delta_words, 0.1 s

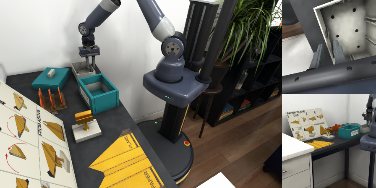R -273 482 924, 0 100 0, -87 0 -50, 22. Base. Camera 541, 5 59 81, 100 -8 0

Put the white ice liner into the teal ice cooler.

R down 4 tipaway 0 close 22
